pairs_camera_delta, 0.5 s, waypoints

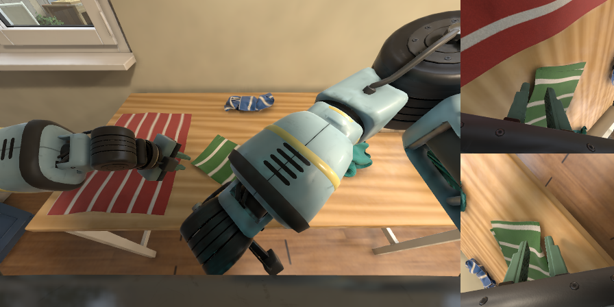R 51 139 390, 33 17 93, -48 88 1, 24. L -147 27 484, 35 17 92, 48 -87 -2, 24. Base. Head 0 50. Camera 1250, 0 -64 -77

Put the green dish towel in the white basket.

R: position x=+4 y=-7 z=+1 rotation rx=-1.3 ry=-1.1 rz=+0.4 grip=+3 | L: position x=+2 y=-6 z=+0 rotation rx=-1.2 ry=-0.7 rz=+0.0 grip=+3 | base forward=+0 left=+0 turn_left=+0.0 | head pan=+0.1 tilt=+0.0
